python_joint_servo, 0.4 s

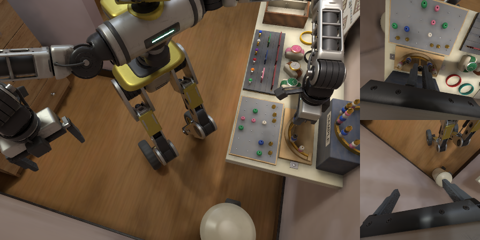R joints 36 116 -8 120 -56 104 -155, 252 -392 272, 0 0 -100, 0 100 0, 110. L joints 109 41 -111 90 -76 82 -95, 489 212 110, 0 0 -100, -63 78 0, 12. Torso joints 354. Base. Camera 627 -238 812, -43 20 -88, 56 82 -9
right.servo_j([0.621, 2.017, -0.136, 2.098, -0.978, 1.809, -2.714])
right.gripper.move(0.110)
left.servo_j([1.894, 0.715, -1.936, 1.579, -1.326, 1.425, -1.663])
left.gripper.move(0.012)
torso.move(0.354)
base.move(0.000, 0.000, 0.000)

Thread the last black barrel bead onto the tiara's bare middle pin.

left.servo_j([1.813, 0.713, -1.959, 1.584, -1.386, 1.345, -1.650])
left.gripper.move(0.009)
